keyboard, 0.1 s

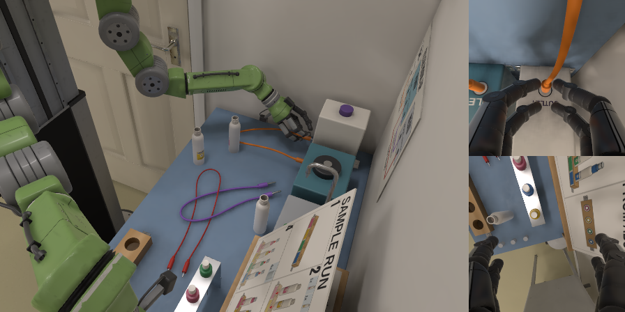R -116 590 158, 6 100 1, 80 -4 -60, 126, tips 18 -74 147, 18 74 147, -18 74 147, -18 -74 147. L 259 798 903, 73 62 -28, 36 0 93, 15, tips 19 15 146, 18 -16 146, -18 -15 146, -18 15 146. Base. Camera 867, 2 71 70, 100 -3 0

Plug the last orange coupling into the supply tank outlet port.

L> x1 thumb 0 -3 1 index 0 2 1 middle 0 1 1 ring 0 -2 1
